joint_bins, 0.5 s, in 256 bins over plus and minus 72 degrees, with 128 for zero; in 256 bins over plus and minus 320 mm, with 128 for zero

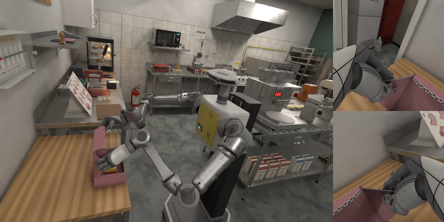R joints 62 50 -69 112 15 -83 152, 752 -154 186, 64 43 -65, 56 -83 1, 0, tips 18 47 131, 25 59 134, 6 62 135, -12 65 131. L joints 44 23 -38 106 -4 -91 121, 753 118 185, 64 -42 -65, -56 -83 -1, 0, tips 18 -45 133, 24 -57 135, 7 -59 136, -11 -62 130. Torso joints 648. Base. Camera 731 831 785, -33 -85 -40, -94 31 13

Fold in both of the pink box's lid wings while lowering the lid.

127 109 130 123 118 102 136 0 128 128 128 128 127 128 128 128 128 128 128 128 132 115 120 119 111 115 141 0 128 128 128 128 128 128 128 128 128 128 128 128 129 128 128 128
